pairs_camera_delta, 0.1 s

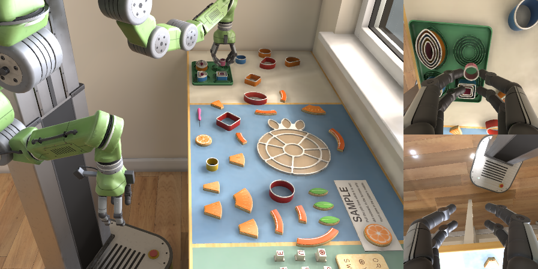R -216 195 1001, -1 80 60, 5 -59 80, 53, tips 18 -34 146, 18 35 146, -18 35 146, -18 -35 147. L 93 -319 1708, -2 81 59, 100 -3 7, 25, tips 18 21 146, 18 -20 146, -18 -18 146, -18 20 145. Base. Camera 825, 2 -80 -60

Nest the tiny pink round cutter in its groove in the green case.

R: position x=+0 y=+0 z=+0 rotation rx=+0.0 ry=+0.0 rz=+0.1 grip=+1 thumb thumb_x=+0 thumb_y=+0 thumb_z=+0 index index_x=+0 index_y=+0 index_z=+0 middle middle_x=+0 middle_y=-1 middle_z=+0 ring ring_x=+0 ring_y=+0 ring_z=+0 | L: position x=-3 y=-14 z=+18 rotation rx=+1.0 ry=-6.0 rz=-4.1 grip=-4 thumb thumb_x=+0 thumb_y=-2 thumb_z=-1 index index_x=+0 index_y=+2 index_z=+0 middle middle_x=+0 middle_y=+0 middle_z=+0 ring ring_x=+0 ring_y=+0 ring_z=+0 | base forward=+0 left=+0 turn_left=+0.0
